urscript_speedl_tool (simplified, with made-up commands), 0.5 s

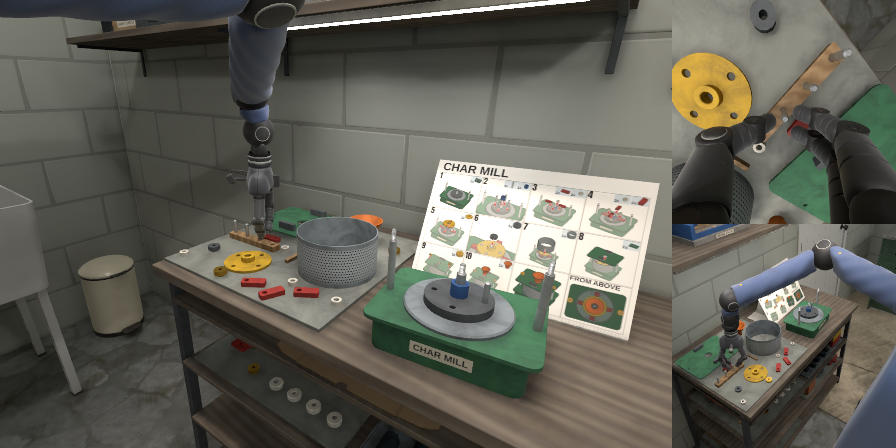R -200 372 961, -4 100 6, -5 -6 100, 20, tips 0 -22 177, 15 21 179, -15 20 178. Base. Camera 433, 0 35 94, 100 -1 0

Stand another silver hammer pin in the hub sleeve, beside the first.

speedl(in_tool([0.000, 0.000, 0.000, 0.00, 0.00, 0.00]), a=5)
rq_move(242)
set_thumb([0.000, 0.014, 0.000])
set_index([0.000, -0.015, -0.001])
set_middle([0.000, -0.009, 0.000])
set_base([0.000, 0.000, 0.000])
